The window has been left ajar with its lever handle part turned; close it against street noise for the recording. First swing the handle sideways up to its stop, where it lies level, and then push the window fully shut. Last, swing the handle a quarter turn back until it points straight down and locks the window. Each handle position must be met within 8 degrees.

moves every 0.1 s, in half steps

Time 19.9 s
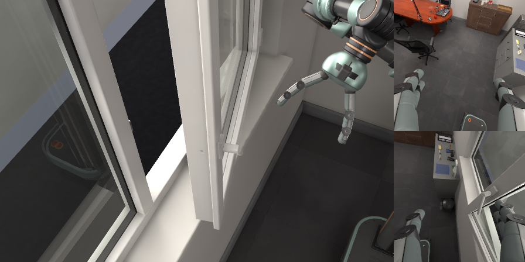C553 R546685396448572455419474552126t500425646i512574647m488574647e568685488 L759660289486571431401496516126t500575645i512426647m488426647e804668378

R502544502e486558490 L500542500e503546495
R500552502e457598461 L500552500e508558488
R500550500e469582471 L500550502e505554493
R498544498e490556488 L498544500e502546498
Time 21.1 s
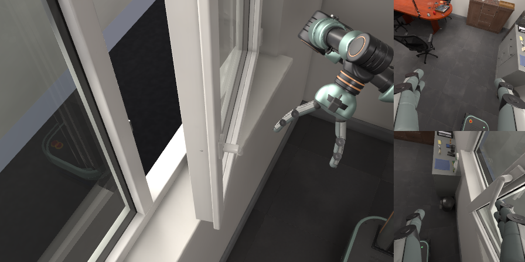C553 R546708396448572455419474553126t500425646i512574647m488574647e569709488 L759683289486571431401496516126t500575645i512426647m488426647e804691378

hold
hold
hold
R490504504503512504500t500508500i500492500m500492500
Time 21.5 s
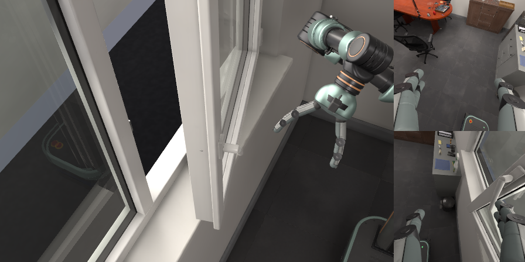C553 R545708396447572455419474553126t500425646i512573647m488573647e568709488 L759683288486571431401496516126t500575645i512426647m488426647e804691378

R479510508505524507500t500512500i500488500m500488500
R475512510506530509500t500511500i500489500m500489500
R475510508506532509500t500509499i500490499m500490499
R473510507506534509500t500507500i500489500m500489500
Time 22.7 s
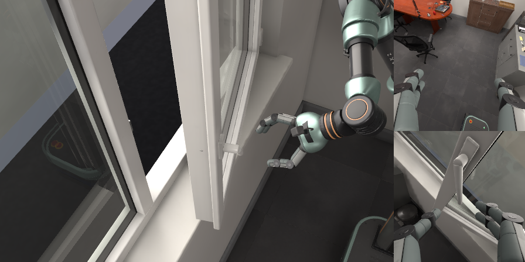C553 R524718402422560518483452586062t500458646i512537647m488537647e585670470 L759683288486571431401496516126t500575645i512426647m488426647e804691378

R460520513505528507500t500501499i500495499m500495499
R471514511503520506500t500510498i500489498m500489498
R487506508503510504500t500503500i500498500m500498500
R497502507i500503501m500503501
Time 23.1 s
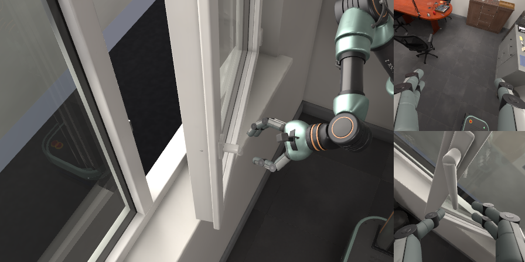C553 R518721404423557529495450586050t500464645i512531646m488531646e582669463 L759683288486571431401496516126t500575645i512426647m488426647e804691378

Ri500506501m500506501
hold
hold
hold
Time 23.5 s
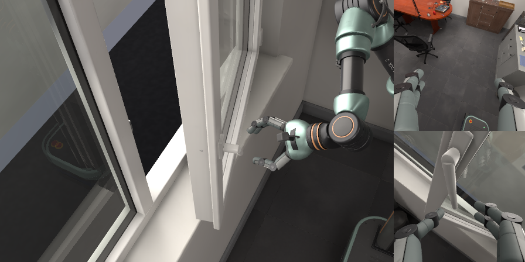C553 R519721404423557529495450586055t500463646i512536647m488536647e581670463 L759683288486571431401496516126t500575645i512426647m488426647e804691378

hold
R500498502
hold
R501498504
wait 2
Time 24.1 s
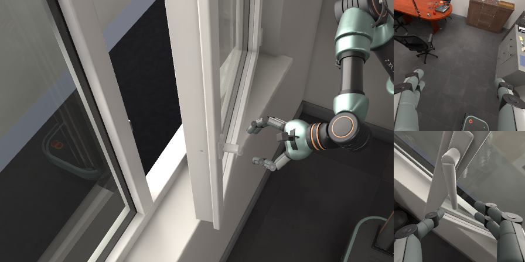C553 R519720404423557529495450586056t500463646i512536647m488536647e581670463 L759683288486571431401496516126t500575645i512426647m488426647e804691378

R487508508
R474518513498500500500
R455530522496502501500
R444536528496502499500
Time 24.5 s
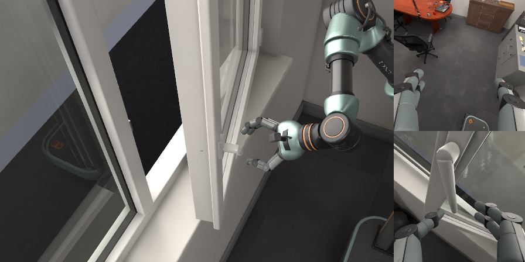C553 R515723405423557528495450587056t500463646i512536647m488536647e574678467 L759683288486571431401496516126t500575645i512426647m488426647e804691378

R447530533
R462514537
R486494537504500501500
R504480534510500500500
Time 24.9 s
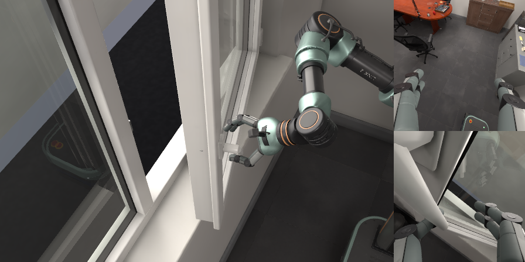C553 R505729412424559528495452588057t500462646i512536647m488536647e563700475 L758683288486571431401497516126t500575645i512426647m488426647e804691378

R510466535522500498500
R513458540530500497500t500510500
R516450546534498498500t500516500
R517444550534498498500t500525500
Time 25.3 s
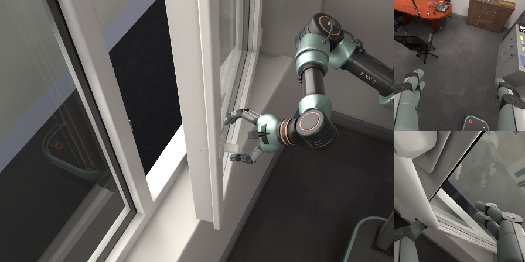C553 R505724415425554539492435576075t500444645i512536647m488536647e565696474 L758684286486572432401497516126t500575645i512426647m488426647e804692378

R516440548534498496500t500530499
R515440540534498494500t500533498
R513442530534496494500t500535497
R510442523534496494500t500536496
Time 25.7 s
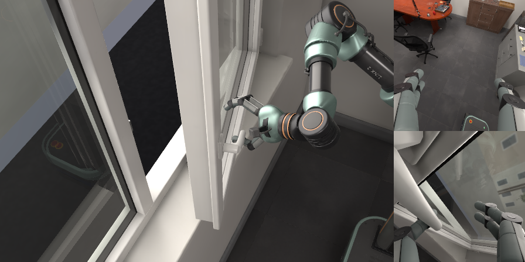C553 R506716421426545550488418556068t500451645i512536647m488536647e570685470 L758683288486571431401497516126t500575645i512426647m488426647e804692378

R509440517534496494500t500535495
R509438515534494494500t500534495
R510436510534494494500t500532494
R511436506534496494500
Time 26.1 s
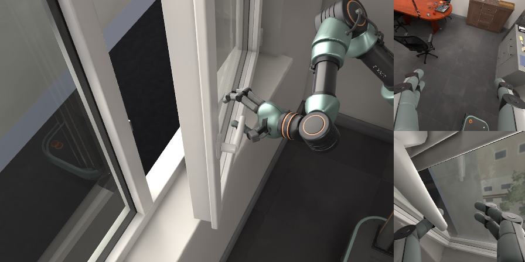C553 R505708422427534559482407532056t500463645i512536647m488536647e574677464 L757683288486571431401497516126t500575645i512426647m488426647e804692378

R512436502534496494500
R512438498532496495500
R511444496526496496500
R512452498518498497500 L511502502
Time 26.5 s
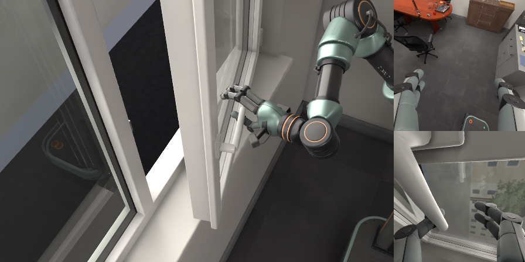C553 R505702421427524564476403509056t500463645i512536647m488536647e577672458 L757683288486571431401497516126t500575645i512426647m488426647e804692378

R514454500508498501500
hold
hold
Rt500533493
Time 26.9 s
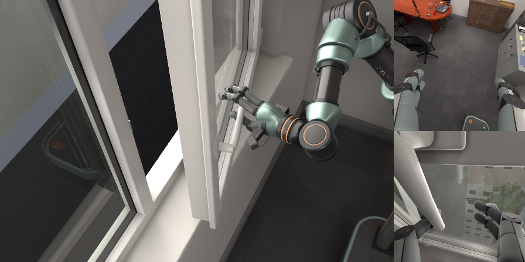C553 R504701421426520564477403504062t500456646i512536647m488536647e577671456 L756682288487571431401497516126t500575645i512426647m488426647e804692378

hold
Rt500535493
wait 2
Rt500535494
R518466501
Rt500535494
hold
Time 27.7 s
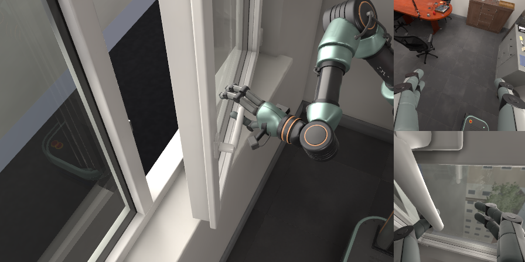C553 R504700421426520564478403504065t500454646i512536647m488536647e577671456 L757682289486571431401497516126t500575645i512426647m488426647e804692377

hold
hold
L519502503
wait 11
R515466504
R503468506497504496500
R487468508497506496500
R466468514498510498500
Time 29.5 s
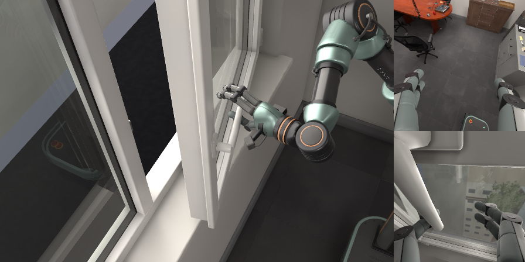C553 R502700421428520566477403504065t500454646i512536647m488536647e576672455 L758683288486571431401497516126t500575645i512426647m488426647e804692378

R444470520496512501500
R427470525496516501500
R422470529498516498500
R426470529498516498500 L514502502
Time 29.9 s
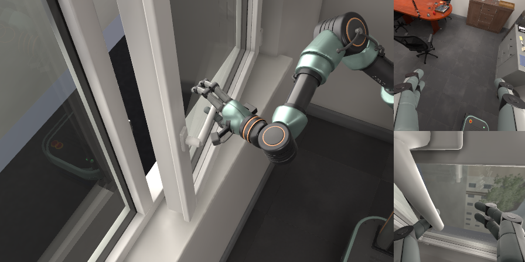C553 R488700425434519573479403507065t500454646i512536647m488536647e570677448 L757682289486571431401497516126t500575645i512426647m488426647e804692378

R438470529498516500500
R455468524498512500500
R471466519496508501500
R480464516496506501500 L520502501
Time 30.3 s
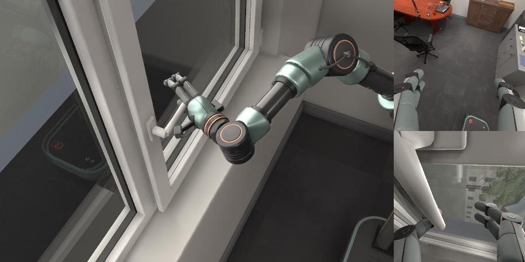C553 R470701432444519580480402509061t500458646i512536647m488536647e565682439 L756682289486571431401497516126t500575645i512426647m488426647e804693377

R484464513498506500500t500532493
R486466511498506498500
R488466510
R491468510
